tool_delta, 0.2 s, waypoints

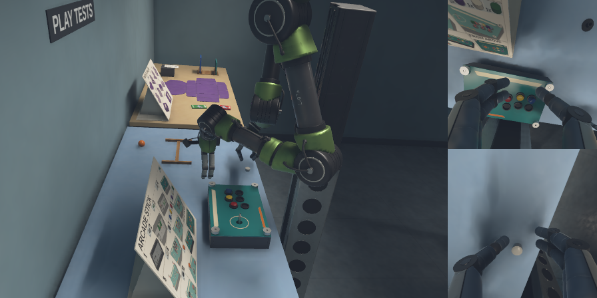R 178 773 1427, -1 100 0, 91 0 41, 42, tips 0 -30 145, 12 29 146, -12 29 147. L -12 629 1041, 0 100 0, -19 0 98, 42, tips 0 30 145, 12 -29 147, -12 -29 146. Base. Camera 820, 4 46 89, 100 -8 0

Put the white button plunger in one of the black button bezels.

R463483500500500516500t500500500i500500500m500500500 L500500500t500500500i500500500m500500500
